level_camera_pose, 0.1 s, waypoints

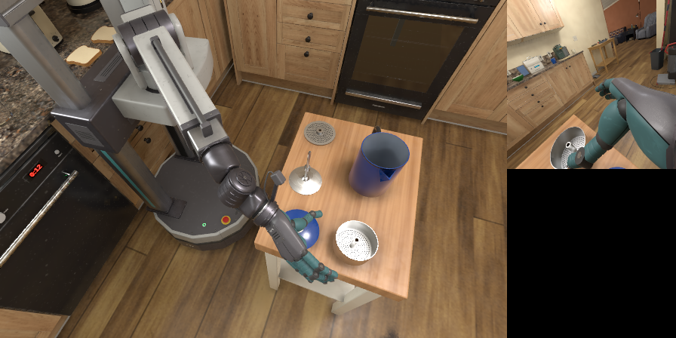R 113 601 183, 86 50 5, 8 -4 -100, 93, tips 15 -22 116, 21 115 112, 4 117 116, -13 117 112, -29 113 90. Camera 1550, -6 84 54, 100 8 0
R528650296586550505508496400093t500500500i500500500m500500500r500500500l500500500

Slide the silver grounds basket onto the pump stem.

R545658301580559511515498401093m500499500
